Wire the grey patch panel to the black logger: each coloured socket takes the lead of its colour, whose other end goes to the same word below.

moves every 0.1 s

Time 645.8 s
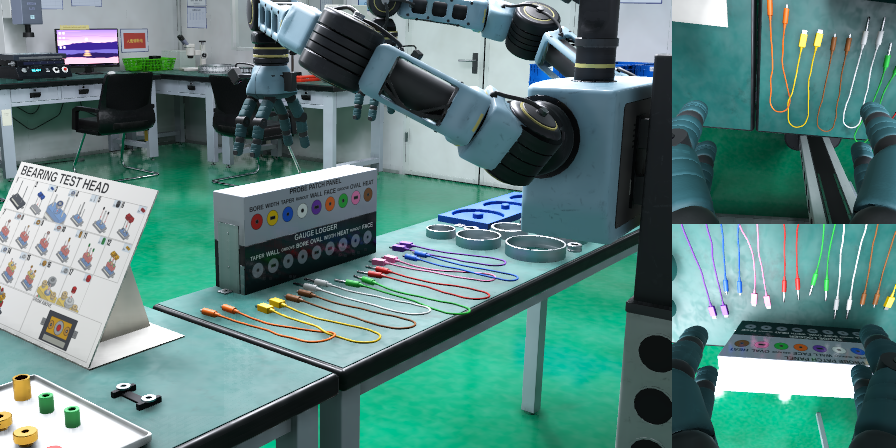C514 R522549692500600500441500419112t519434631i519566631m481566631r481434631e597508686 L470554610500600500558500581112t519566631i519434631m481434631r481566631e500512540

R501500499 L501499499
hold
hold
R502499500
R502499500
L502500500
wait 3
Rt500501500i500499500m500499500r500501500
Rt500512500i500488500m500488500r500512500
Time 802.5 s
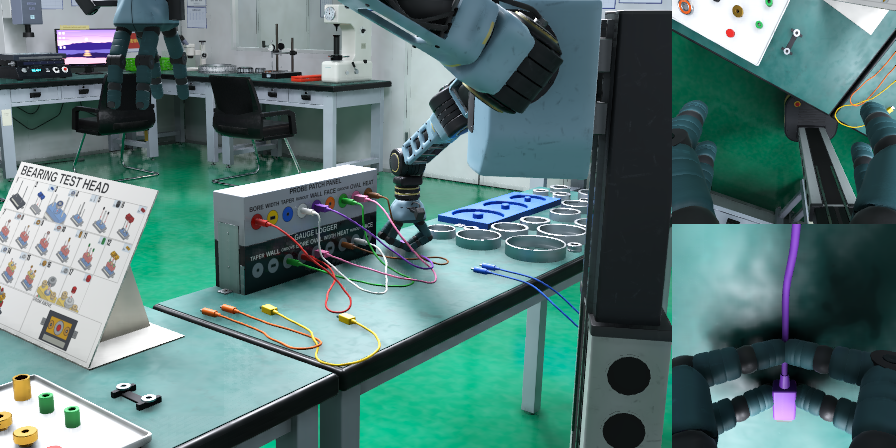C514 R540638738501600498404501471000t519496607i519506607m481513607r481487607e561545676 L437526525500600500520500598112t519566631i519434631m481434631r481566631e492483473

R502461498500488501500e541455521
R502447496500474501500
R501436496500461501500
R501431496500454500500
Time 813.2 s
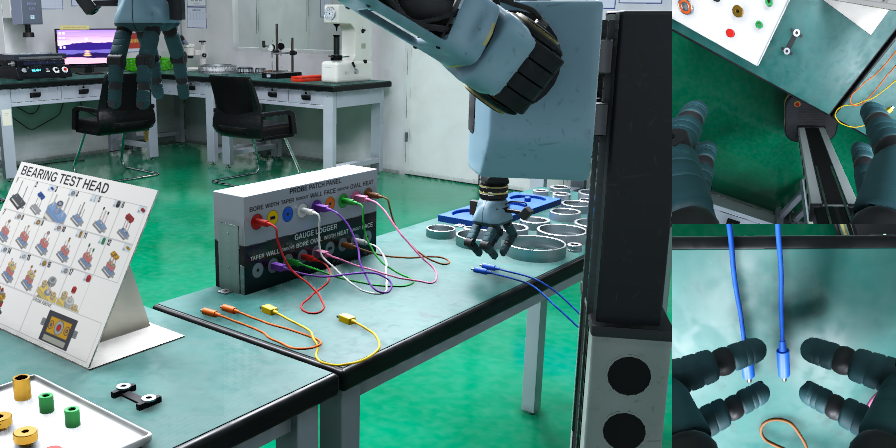C514 R581628686501600499435500424021t519481609i519518609m481519609r481482609e588496679 L438526525500600500520500598112t519566631i519434631m481434631r481566631e492483473

R503527499499497499500
R502525500499498499500
R501521500t500505500i500495500m500495500r500505500
R501516499
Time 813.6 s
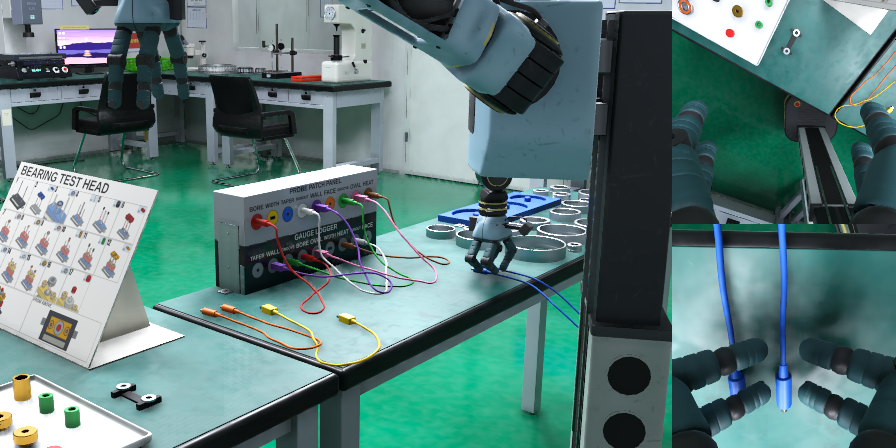C514 R581637686502600498437500423017t519484609i519516609m481517609r481484609e587505682 L437526526500600500520500598112t519566631i519434631m481434631r481566631e492483473

R501512499t500505500i500495500m500495500r500505500
R501508499t500505500i500495500m500495500r500505500
Rt500505500i500495500m500495500r500505500
Rt500505500i500495500m500501501r500499501
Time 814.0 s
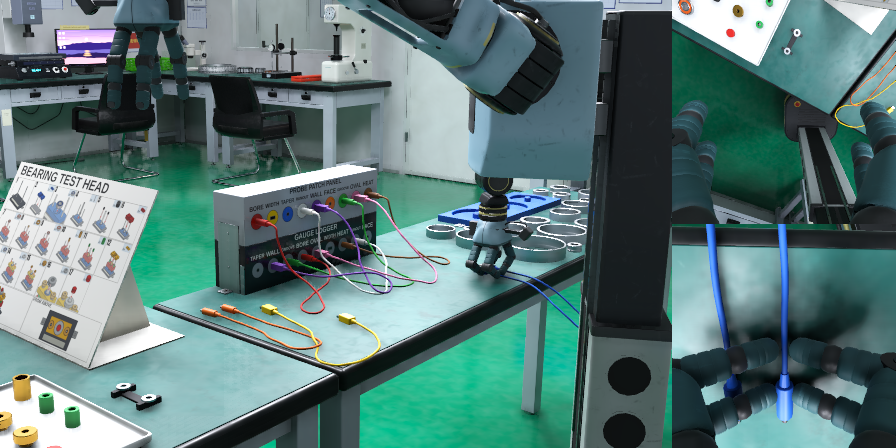C514 R581638686502600498437500423004t519490609i519511609m481513608r481488608e587507682 L437526525500600500520500598112t519566631i519434631m481434631r481566631e492483473

Rt500505500i500495500
Rt500505500i500495500
R500503499t500505500i500495500
R500503499t500501500i500499500m500501501r500499501
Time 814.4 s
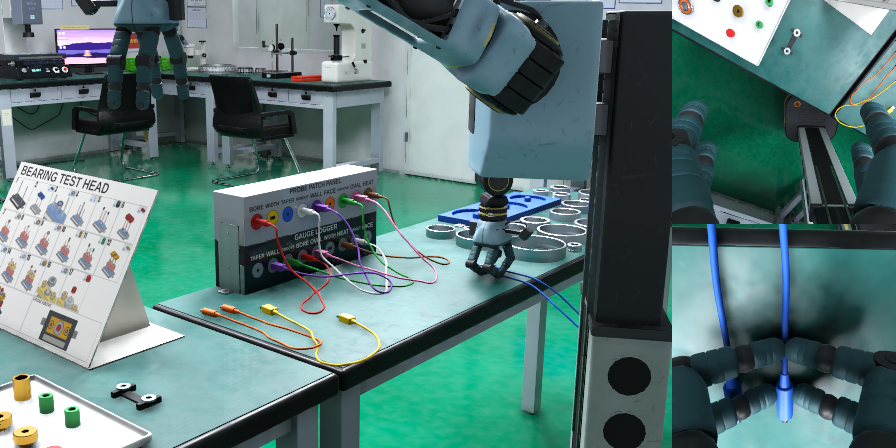C514 R581638686502600498437500423000t519494610i519508609m481513608r481487608e587507682 L437526525500600500520500598112t519566631i519434631m481434631r481566631e492483473

Rt500504496i500493494m500493496r500507496
Rt500509492i500486488m500486490r500514490
Rt500512489i500482483m500482486r500518486
Ri500483484
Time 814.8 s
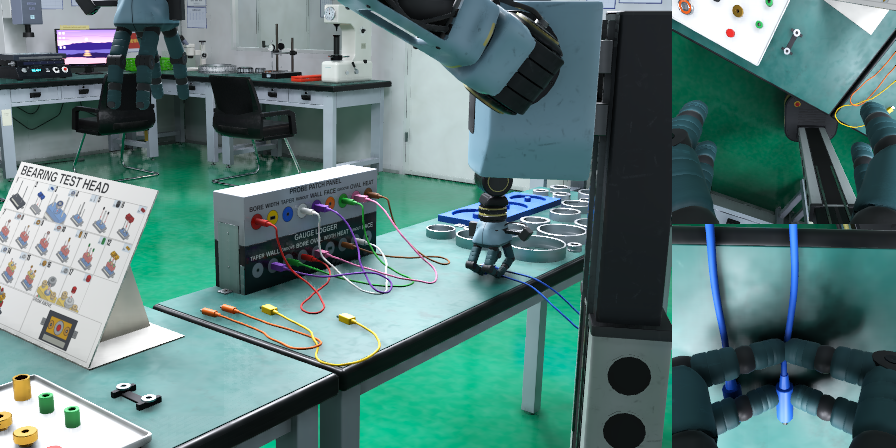C514 R581639686502600498437500423000t519495608i519506608m481511607r481489607e587508682 L437526525500600500520500598112t519566631i519434631m481434631r481566631e492483473

Rt500511491i500483485m500484488
Rr500516488
hold
R500500499
R501490499
R501476498
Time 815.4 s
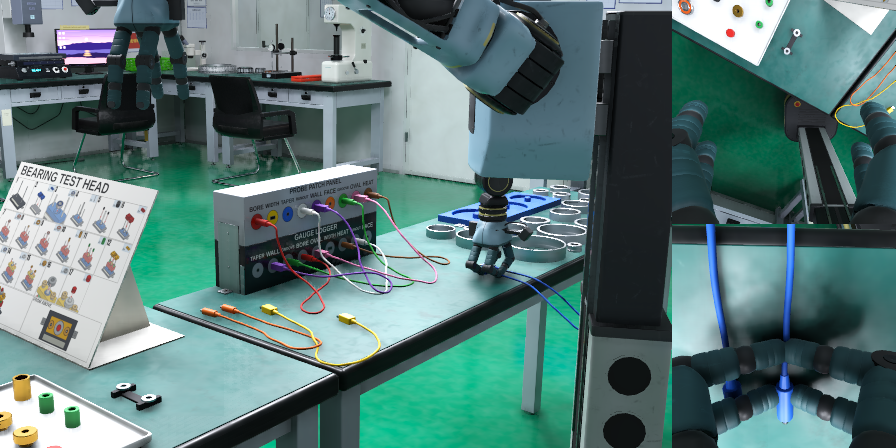C514 R581638686502600498437500423000t519495607i519506608m481511607r481490607e587507682 L437526525500600500520500598112t519566631i519434631m481434631r481566631e492483473

R502457497m500484487r500516487e500457492
R503442496
R503432496
R501429495500500501500
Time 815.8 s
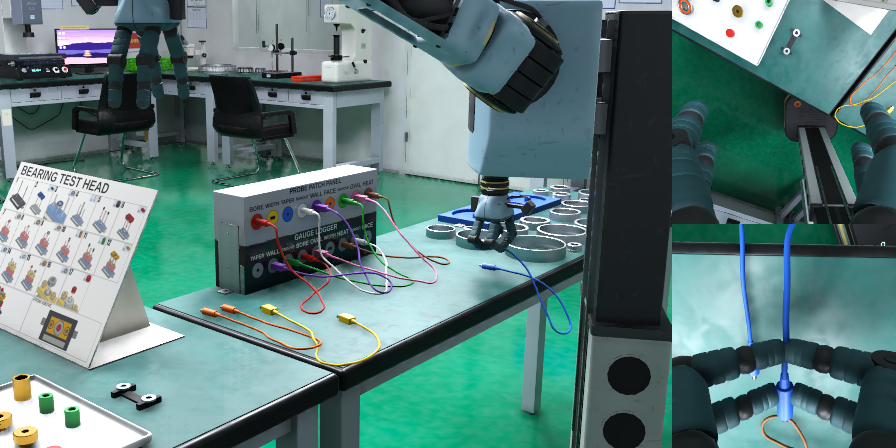C514 R582622686503600499437501423000t519495607i519506608m481511607r481490607e587491678 L437526526500600500520500598112t519566631i519434631m481434631r481566631e492483473

R492432491
R481438488e518451463
R463454485500501501500e498464476
R447470484e480478490
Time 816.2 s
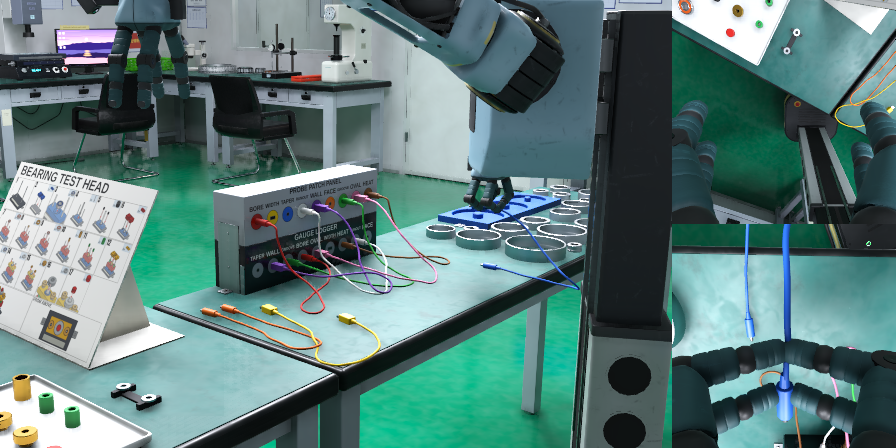C514 R577601683502600499436500423000t519495607i519506608m481511607r481490607e593473666 L438525525500600500520500598112t519566631i519434631m481434631r481566631e492483473

R435485483500501501500e469491503
R431493482
R430497481
R430498481500501502500
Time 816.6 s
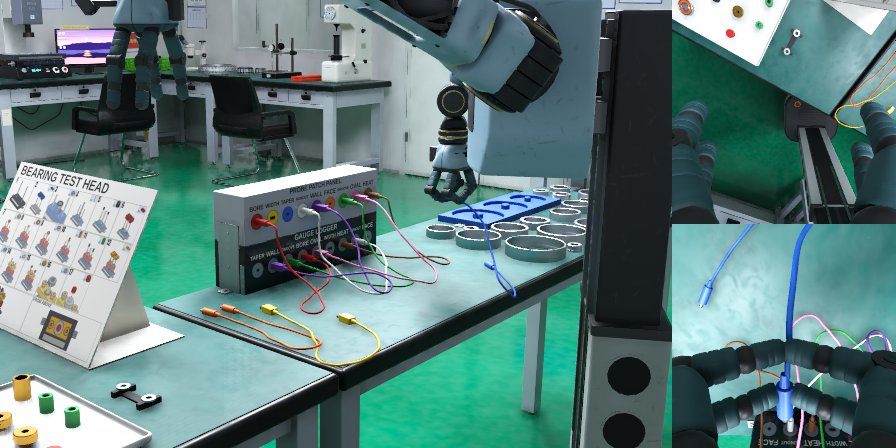C514 R555597678502600499436501423000t519495607i519506608m481511607r481490607e582472668 L437526525500600500520500598112t519566631i519434631m481434631r481566631e492483473

R430497481
R430497481e477523517
R429497482501501502500
R429497482
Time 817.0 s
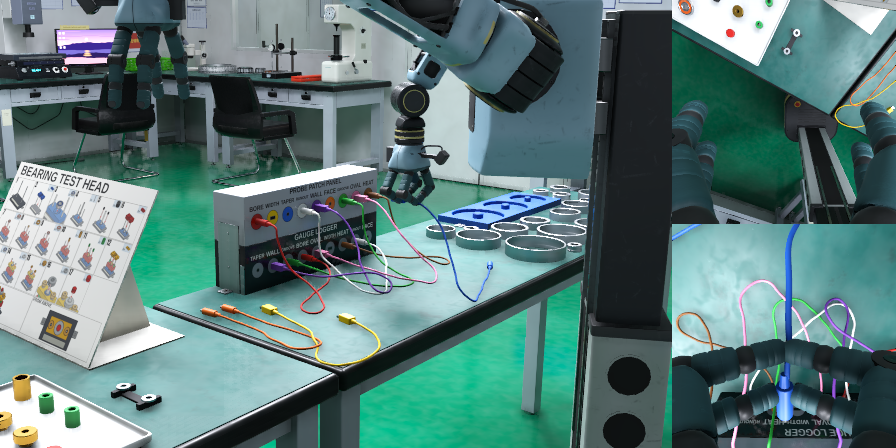C514 R532596672501600500435501424000t519495607i519506608m481511607r481490607e575478674 L438526525500600500520500598112t519566631i519434631m481434631r481566631e492483473

R429497482e474537519
R430497482e467536515
R430497483500501502500e457528507
R431498484e447518498
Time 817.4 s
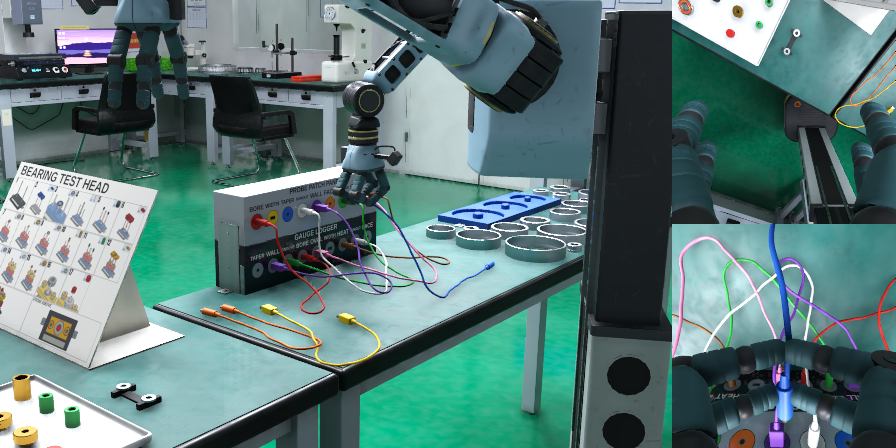C514 R509596667501600501435501424000t519495607i519506608m481511607r481490607e564489679 L437526525500600500520500598112t519566631i519434631m481434631r481566631e493483473

R434506487500501503500
R440515490
R454524495
R470527500
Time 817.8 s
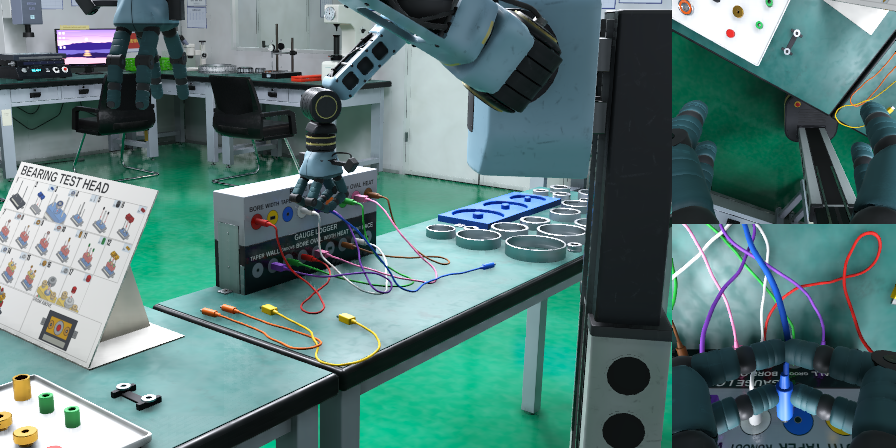C514 R489600664500600501434501425000t519495607i519506608m481511607r481490607e545494675 L437526525500600500520500598112t519566631i519434631m481434631r481566631e493483473

R485520503
R495511503
hold
hold
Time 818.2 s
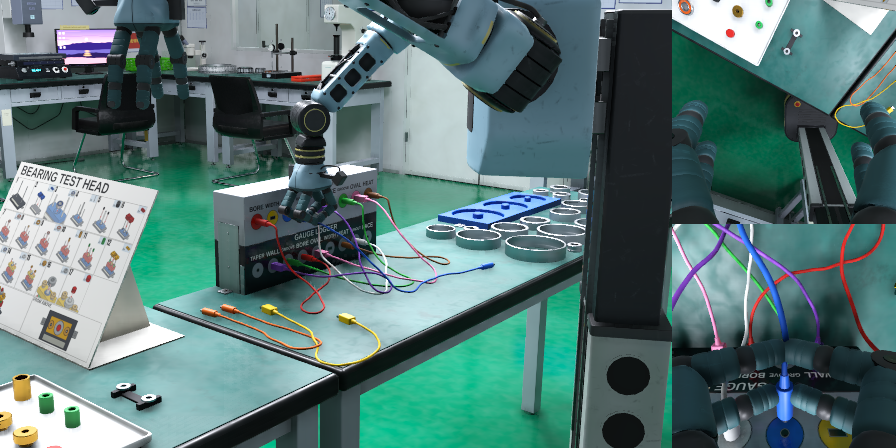C514 R485605665499600501434500425000t519495607i519506608m481511607r481490607e541497674 L438526525500600500520500598112t519566631i519434631m481434631r481566631e493483473

hold
hold
R500499500
R499497502
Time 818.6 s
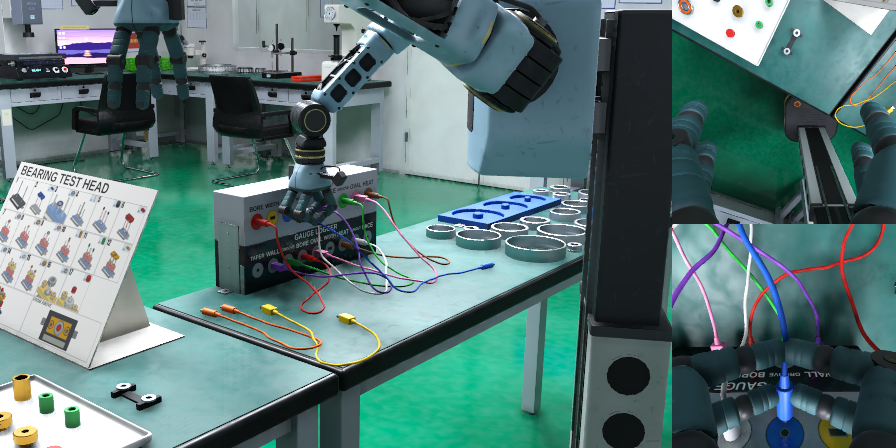C514 R484605665499600501434500425000t519495607i519506608m481511607r481490607e541497674 L437526525500600500520500598112t519566631i519434631m481434631r481566631e493483473

R498496503
R496496504
R496498504
R495499504
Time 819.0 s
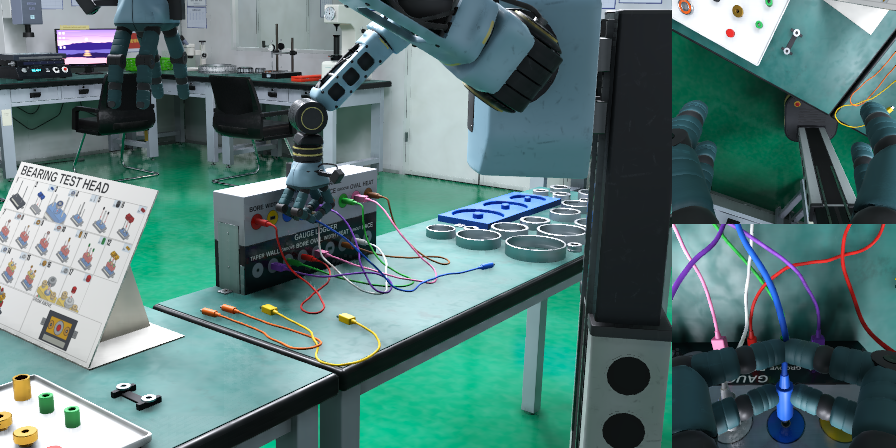C514 R483604667499600501434500425000t519495607i519506608m481511607r481490607e541497674 L437526525500600500520500598112t519566631i519434631m481434631r481566631e493483473

R495499504
R495499504
R495499504
R495499505
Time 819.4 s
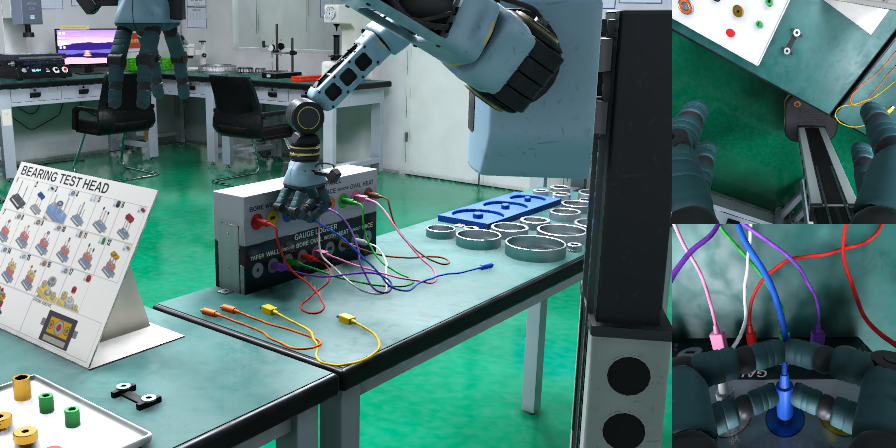C514 R482604668499600501434500425000t519495607i519506608m481511607r481490607e540498674 L438526525500600500520500598112t519566631i519434631m481434631r481566631e493483473

R494499506
R493499506
R492500507
R492500507
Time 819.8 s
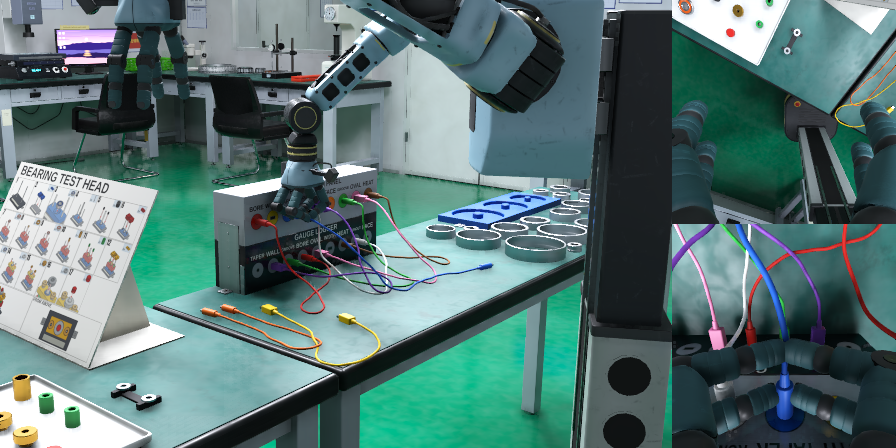C514 R481604669499600501434500425000t519495607i519506608m481511607r481490607e539499674 L438526525500600500520500598112t519566631i519434631m481434631r481566631e492483473

R492499507500500500500
hold
R499502502
R499501502
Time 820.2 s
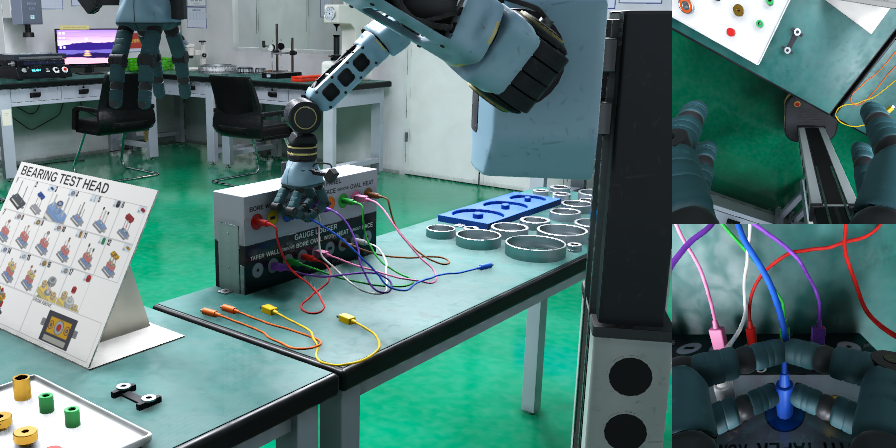C514 R481604669499600501434500425000t519495607i519506608m481511607r481490607e538499673 L438525524500600500520500598112t519566631i519434631m481434631r481566631e492483473

hold
hold
hold
hold
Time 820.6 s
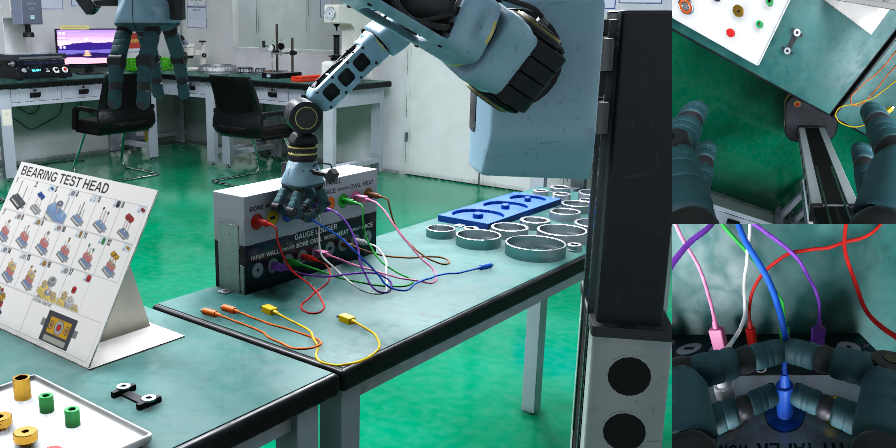C514 R481604669499600501434500425000t519495607i519506608m481511607r481490607e539499674 L438526525500600500520500598112t519566631i519434631m481434631r481566631e492483473

R498499502
Rt500507493i500487488m500486489r500513489
R499499502t500499498i500497496m500494496r500505496
R499499501t500490502i500508501m500503501r500496501
Rt500489502i500511502m500505502r500494502
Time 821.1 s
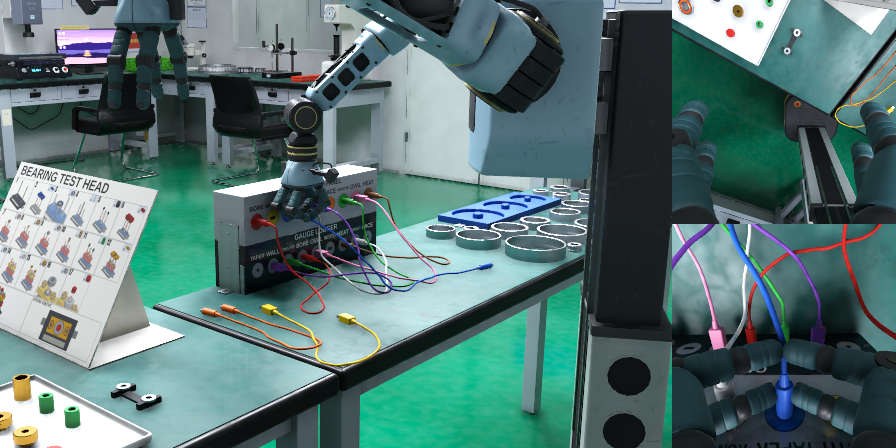C514 R480604669499600501434500425003t519490608i519509608m481513608r481487608e539499674 L438526525500600500520500598112t519566631i519434631m481434631r481566631e492483473

R501497501t500489502i500512502m500506502r500494502
R509486500t500495501i500506501r500495501
R519473501500503500500t500497500i500504500m500504500
R536470506500510500500m500502500
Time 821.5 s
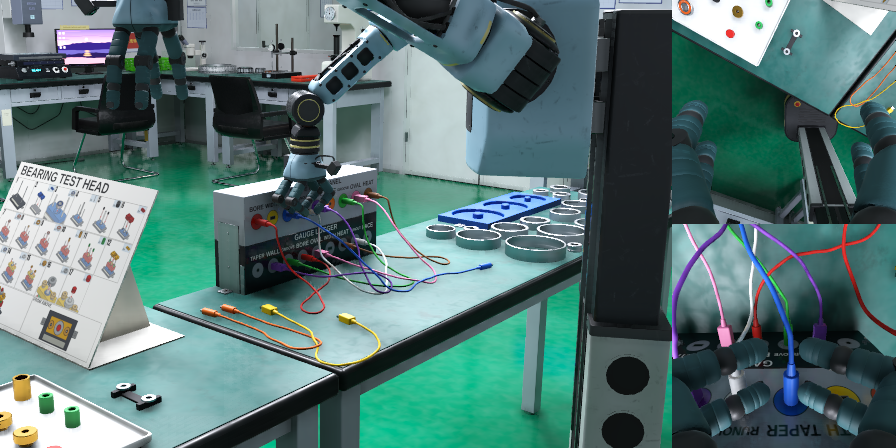C514 R483599669499600501433500426020t519482609i519518609m481518609r481482609e542497675 L437526525500600500520500598112t519566631i519434631m481434631r481566631e493483473

R554477513500519499500
R566488518500527499500e565498518
R571496519500533499500e569502514
R572501518499537499500e561494505
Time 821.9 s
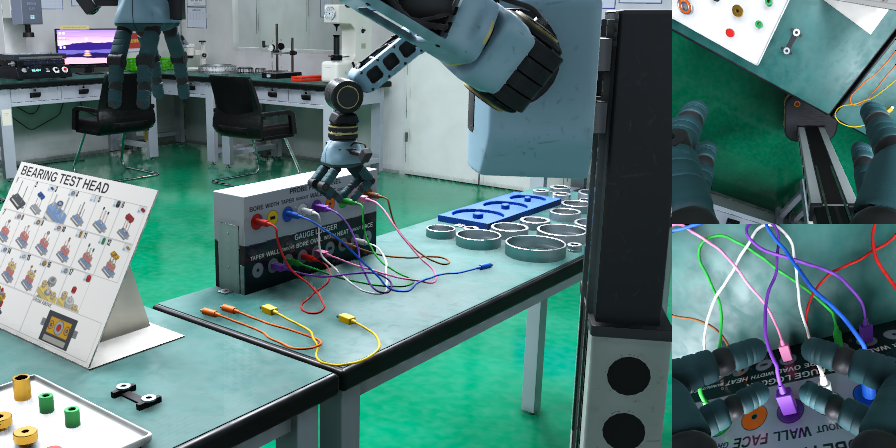C514 R504595675499600501414500449021t519481609i519519609m481519609r481481609e563495681 L438526525500600500520500598112t519566631i519434631m481434631r481566631e492483473

R571504516499539498500e545478495
R572507517500542498500e529466487
R573511518500544498500e519466485
R572517520500545498500e513474487
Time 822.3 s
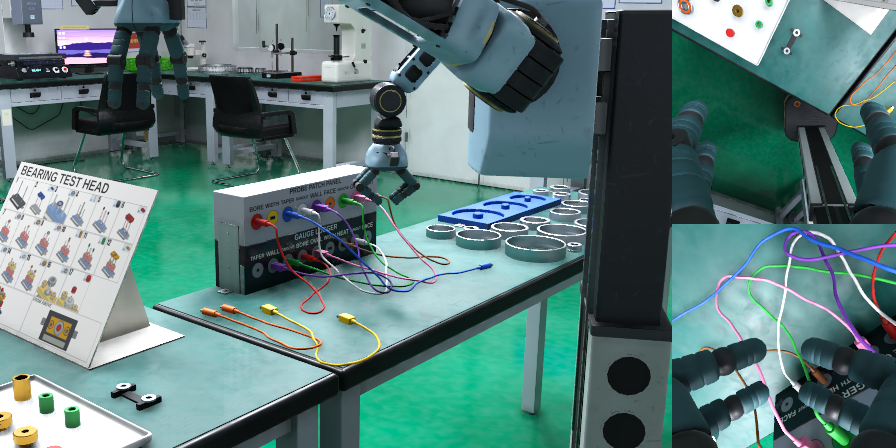C514 R526598681500600500400500493021t519481609i519519609m481519609r481481609e576486678 L437526525500600500520500598112t519566631i519434631m481434631r481566631e492483473

R570521521500545499500e508483491
R569525520500544499500
R568526520500543499500
R567528519500541499500
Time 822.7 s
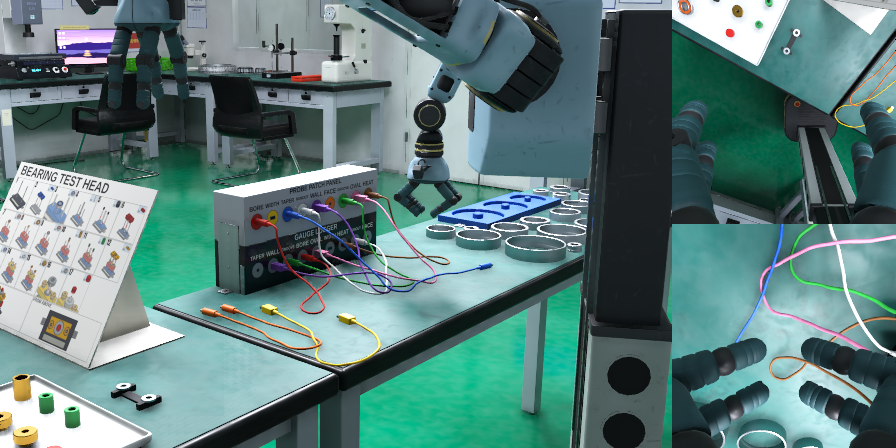C514 R549606688500600499409501542021t519481609i519519609m481519609r481481609e579482675 L438526525500600500520500598112t519566631i519434631m481434631r481566631e492483473

R565530518500539499500
R560534517501535499500
R553538514501530499500
R543537511501523499500
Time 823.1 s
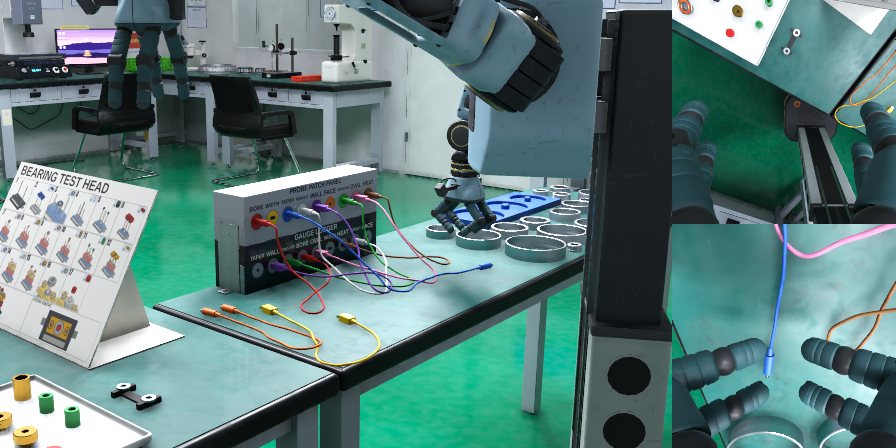C514 R568618693500600499433501574021t519481609i519519609m481519609r481481609e583488678 L438526525500600500520500598112t519566631i519434631m481434631r481566631e492483473

R532532508501516500500
R519521505
hold
hold
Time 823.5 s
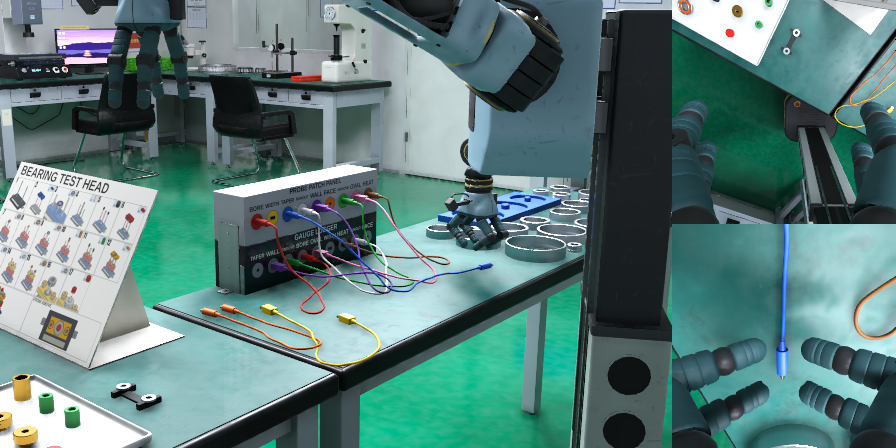C514 R574625695500600499441501581021t519481609i519519609m481519609r481481609e585495680 L438526526500600500520500598112t519566631i519434631m481434631r481566631e492483473

R502499499500500499500
R501499499
hold
hold
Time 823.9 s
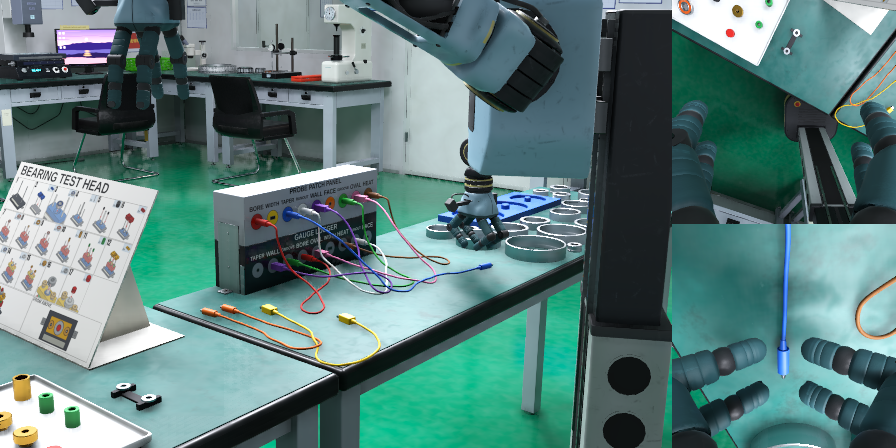C514 R574625695501600499441501581021t519481609i519519609m481519609r481481609e584496680 L437526525500600500520500598112t519566631i519434631m481434631r481566631e492483473

R501508499500500501500
R501516499500501502500
R502524499499501503500
R502527499499501503500
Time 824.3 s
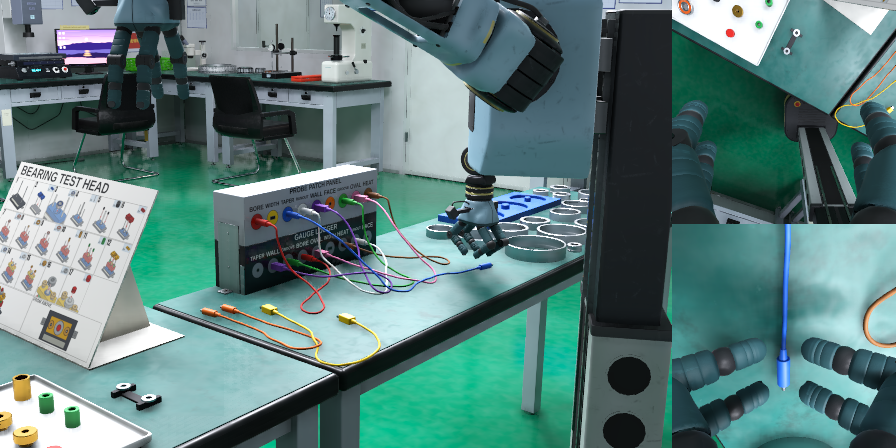C514 R575631694499600498442501581021t519481609i519519609m481519609r481481609e585500681 L437526525500600500520500598112t519566631i519434631m481434631r481566631e492483473

R502525499
R501521499t500505500i500495500m500495500r500505500
R501516499
R501512500t500505500i500495500m500495500r500505500
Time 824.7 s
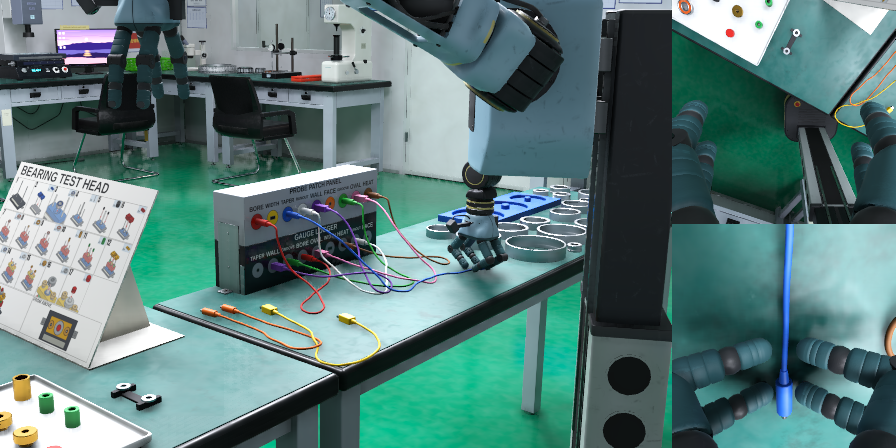C514 R575638694498600498442500581013t519486609i519515609m481515609r481485609e586507682 L437526526500600500520500598112t519566631i519434631m481434631r481566631e492483473

R501508500t500505500i500495500m500495500r500505500
Rt500505500i500495500m500495500r500505500
Rt500505500i500495500m500501501r500499501
Rt500505500i500495500
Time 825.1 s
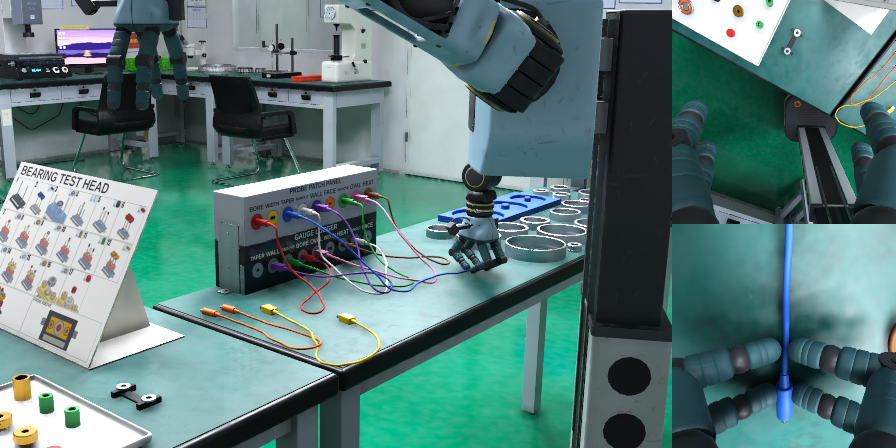C514 R575638694498600499442500581002t519491609i519510609m481512608r481487608e585509682 L437526525500600500520500598112t519566631i519434631m481434631r481566631e492483473

Rt500505500i500495500
Rt500505500i500495500
Rt500503500i500497500
Rt500504497i500493495m500493497r500507497
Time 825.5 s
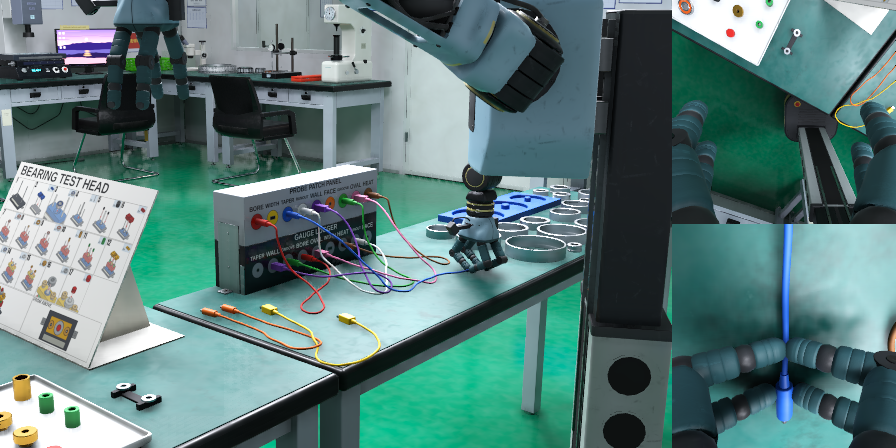C514 R575638694498600499442500581000t519494610i519508609m481513608r481487608e586509682 L437526525500600500520500598112t519566631i519434631m481434631r481566631e492483473

Rt500508493i500486489m500486491r500514491
Rt500512489i500482483m500482485r500518485
Rt500511490m500483486r500517486
Ri500484485m500484487r500516487
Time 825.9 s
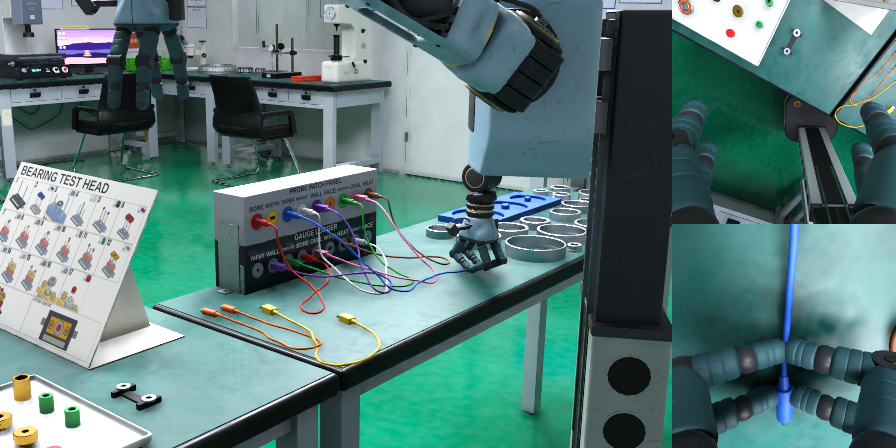C514 R575639695498600499442500581000t519495608i519506608m481511607r481489607e586509682 L437526525500600500520500598112t519566631i519434631m481434631r481566631e492483473

hold
hold
R501489499
R501477498500498500500
R501465498500486500500
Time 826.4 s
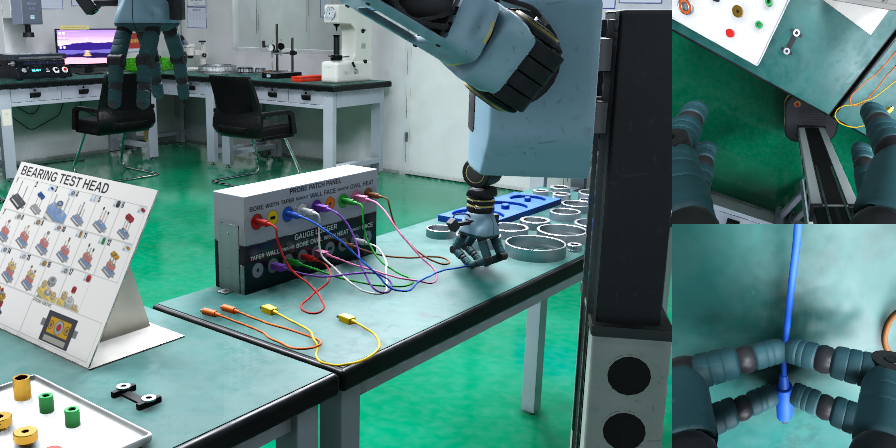C514 R575635695498600499441500581000t519495608i519506608m481511607r481489607e586506682 L437526526500600500520500598112t519566631i519434631m481434631r481566631e492483473

R501459497499472499500
R502458497498461499500
R502459497498455498500
R502461498498453497500
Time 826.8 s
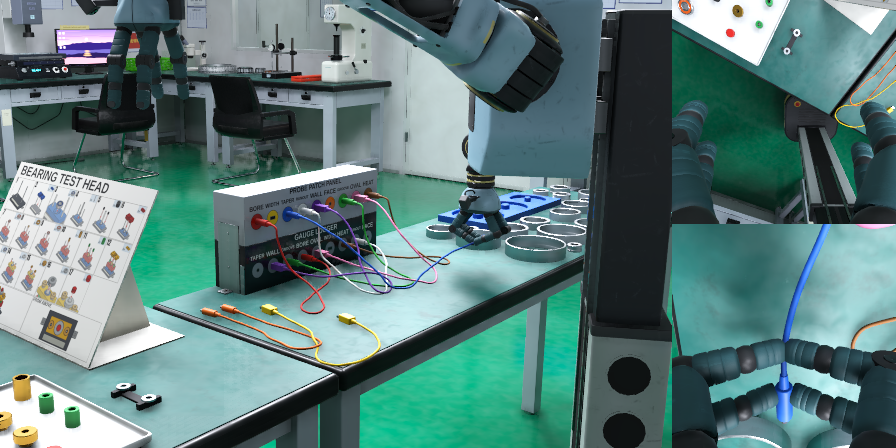C514 R575621694501600497412502548000t519495608i519506608m481511607r481489607e589495679 L438526525500600500520500598112t519566631i519434631m481434631r481566631e492483473

R502461498499452497500
R502461499500452497500e509470484
R502461498500451497500e508470483
R499461496500451496500
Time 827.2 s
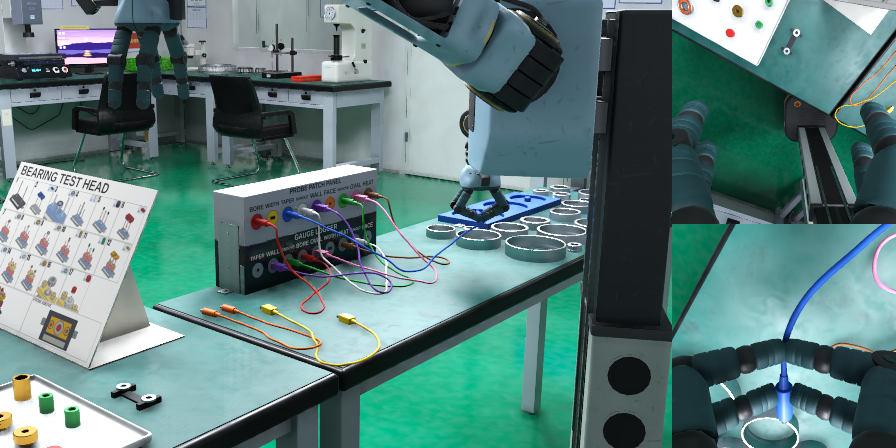C514 R576609694506600499400505495000t519495608i519506608m481511607r481489607e593484673 L437526526500600500520500598112t519566631i519434631m481434631r481566631e492483473

R493463493501452496500
R484469489501452496500
R475477485502452497500
R467486481502452497500
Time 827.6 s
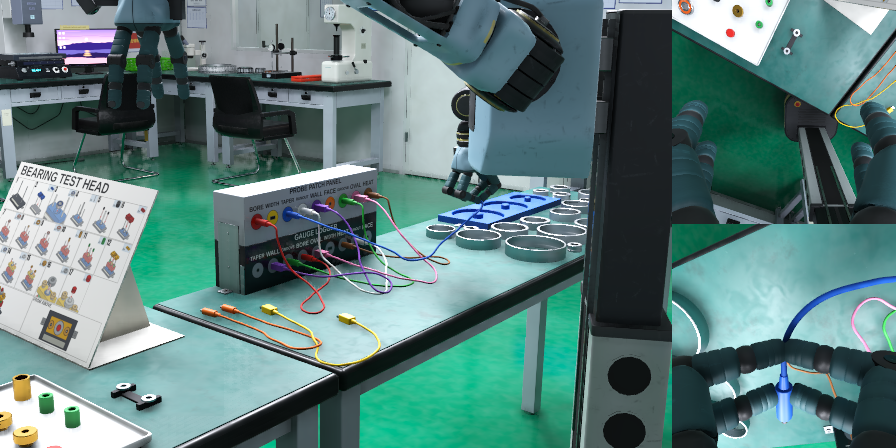C514 R570599691509599505418510443000t519495608i519506608m481511607r481489607e593476668 L438526525500600500520500598112t519566631i519434631m481434631r481566631e492483473

R462493479503452497500
R458497477504452497500
R455498475505452498500
R451498473506452499500
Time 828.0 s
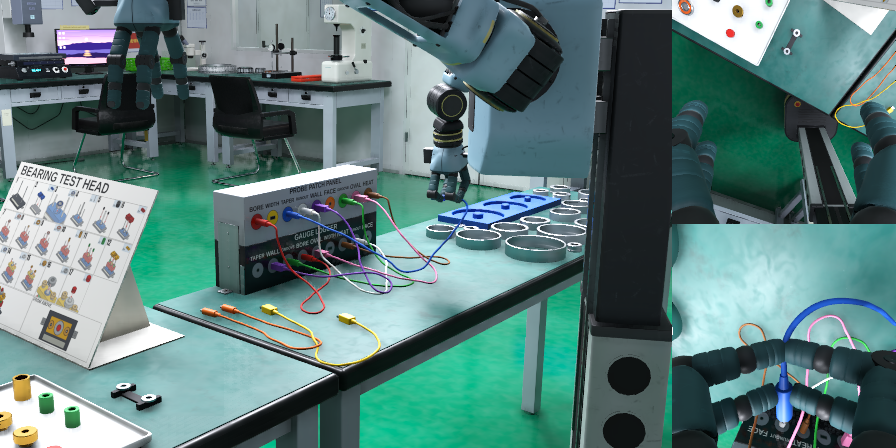C514 R556597684508599514461516410000t519495608i519506608m481511607r481489607e589476670 L437526525500600500520500598112t519566631i519434631m481434631r481566631e492483473

R447498472507453500500
R442498471508456500500
R439498470508460501500
R438498469508467502500
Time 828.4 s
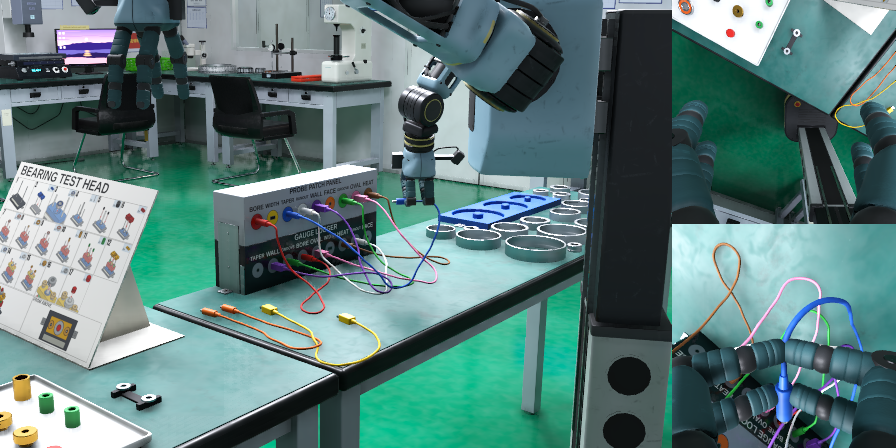C514 R536597675499597524509524403000t519495608i519506608m481511607r481489607e584483675 L437526525500600500520500598112t519566631i519434631m481434631r481566631e492483473

R438497466508474503500
R438497465508483504500
R438497466508492504500
R439497468507502504500e484642497
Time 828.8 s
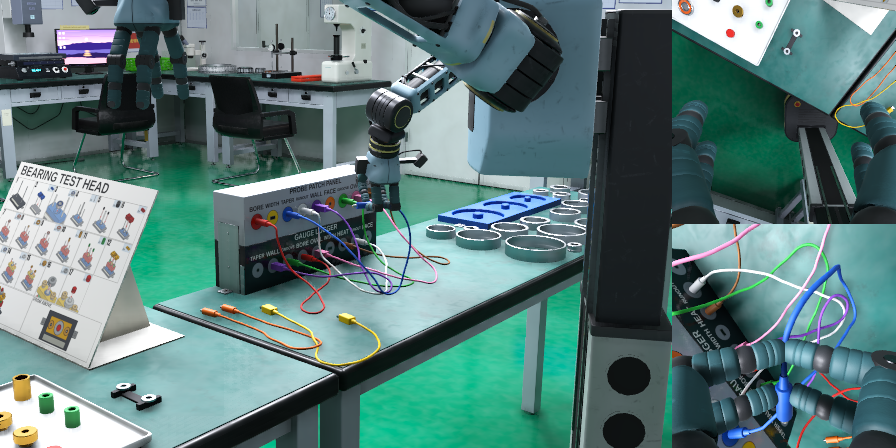C514 R515596664491594532527534410000t519495608i519506608m481511607r481489607e580508683 L437526525500600500520500598112t519566631i519434631m481434631r481566631e492483473

R440497469507510503500
R439498467507518503500
R437499464507523502500
R435500461507530501500e408546454
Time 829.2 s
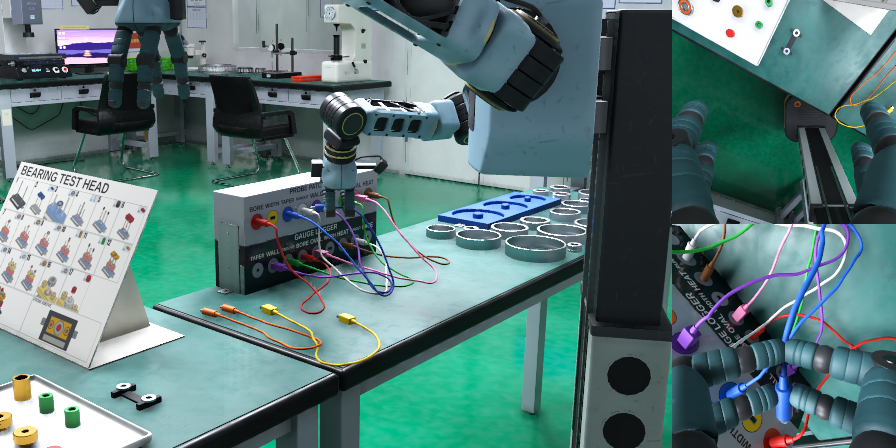C514 R495596655496592540507540409000t519495608i519506608m481511607r481489607e566550674 L438526526500600500520500598112t519566631i519434631m481434631r481566631e492483473

R437504463507536500500e402506462
R446518473508541500500e414492465
R460534484507544500500e434493463
R476549494506545500500e455504461
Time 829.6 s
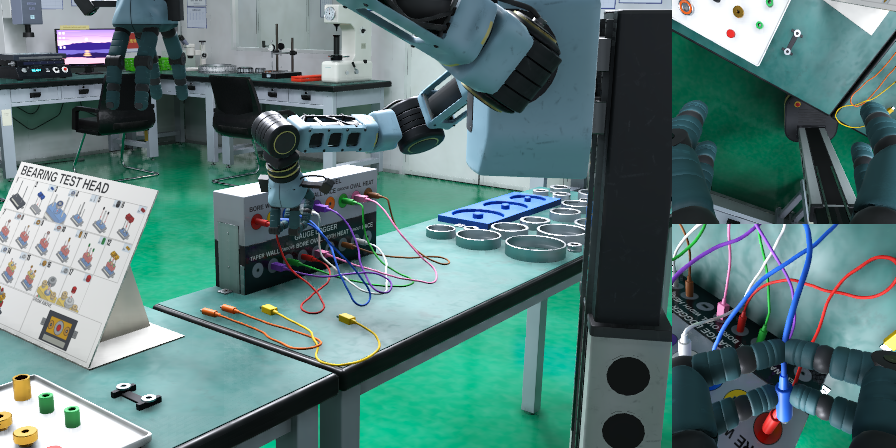C514 R478603646518588544467548419000t519495608i519506608m481511607r481489607e538552661 L437526525500600500520500598112t519566631i519434631m481434631r481566631e493483473

R487556500504542500500e469509462
R493560504503530500500
R494560506
R491549510
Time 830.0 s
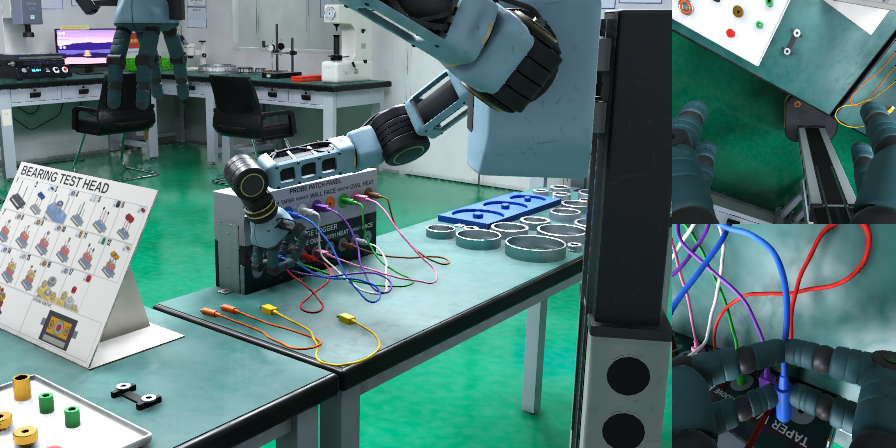C514 R475622647533586539443551435000t519495608i519506608m481511607r481489607e529556649 L437526525500600500520500598112t519566631i519434631m481434631r481566631e493483473

R488536513
R490520512
hold
hold
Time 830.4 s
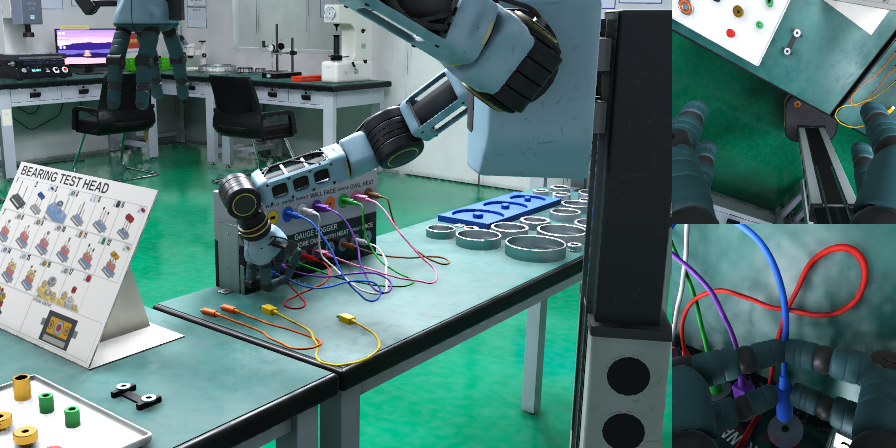C514 R471629650532586539443551435000t519495608i519506608m481511607r481489607e525556643 L437526525500600500520500598112t519566631i519434631m481434631r481566631e493483473

hold
hold
hold
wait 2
R500500501498501499500
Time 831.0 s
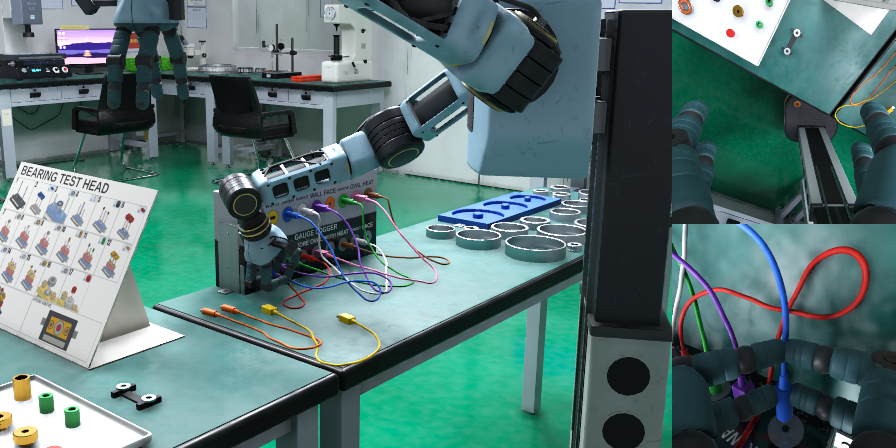C514 R471629650531586539443550435000t519495608i519506608m481511607r481489607e525556644 L437526525500600500520500598112t519566631i519434631m481434631r481566631e493483473

R499500502497501498500
R497500503
R496500504
R496499504
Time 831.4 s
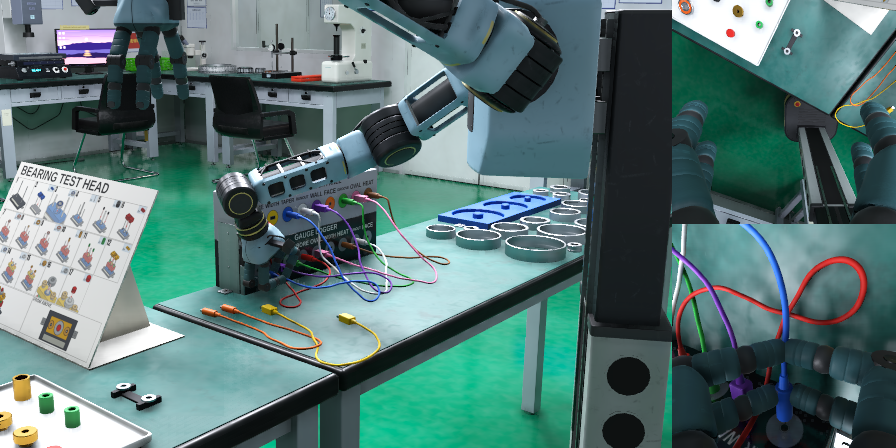C514 R470629651533587537443550434000t519495608i519506608m481511607r481489607e524555642 L437526525500600500520500598112t519566631i519434631m481434631r481566631e493483473

R496499505
R496499505
R495499505
R494499506
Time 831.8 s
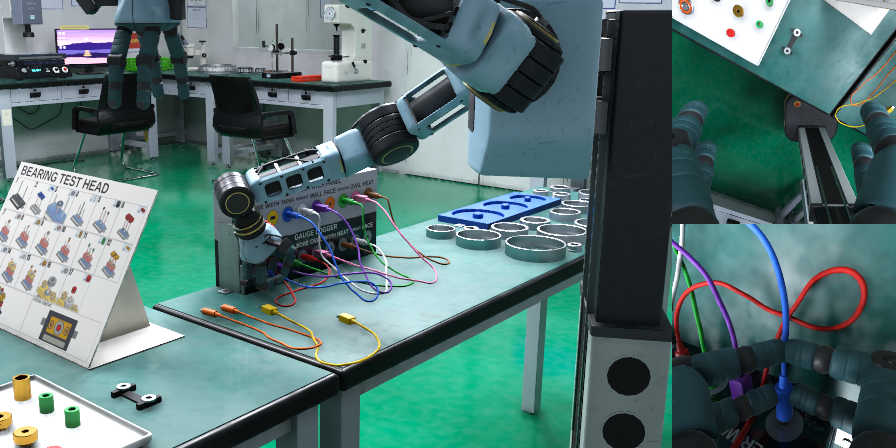C514 R469629652533587537443550434000t519495608i519506608m481511607r481489607e522554640 L438526525500600500520500598112t519566631i519434631m481434631r481566631e493483473

R493500508
R493500508
R493500509
R493500508
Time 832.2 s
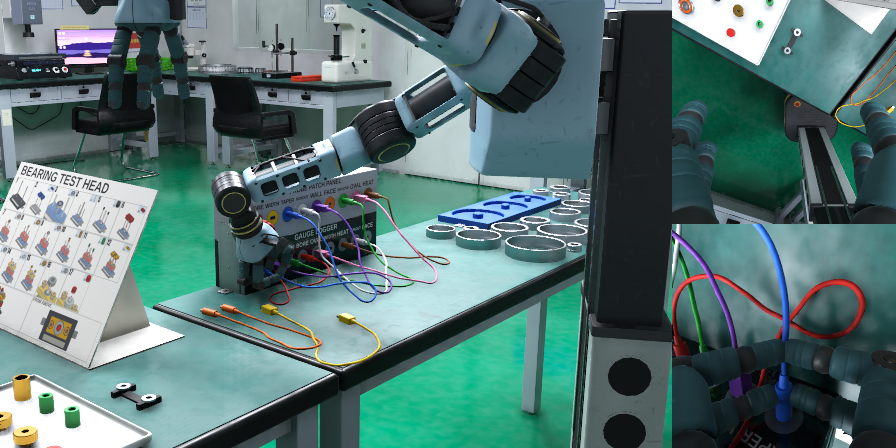C514 R468629653533587537443550435000t519495608i519506608m481511607r481489607e520553638 L438526525500600500520500598112t519566631i519434631m481434631r481566631e492483473

R493500509
R500501502
R501501501
hold
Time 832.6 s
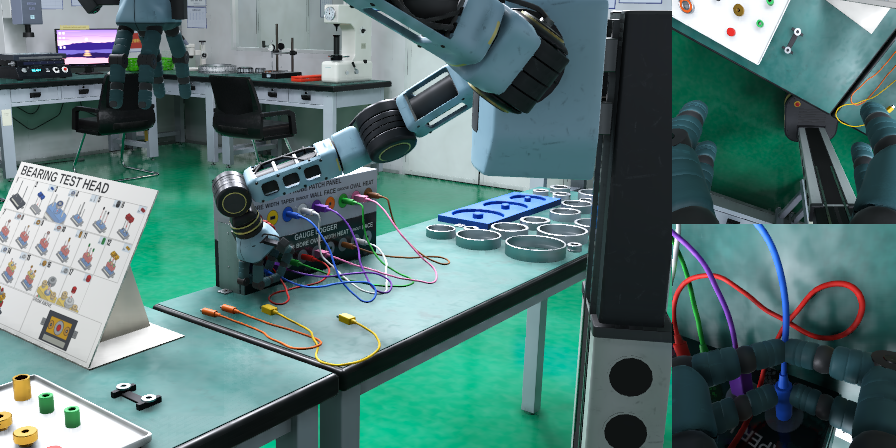C514 R468629653532587538443550435000t519495608i519506608m481510607r481489607e520553638 L438526524500600500520500598112t519566631i519434631m481434631r481566631e492483473

R500500502
hold
hold
R500500502t500509492i500485487m500485488r500516488
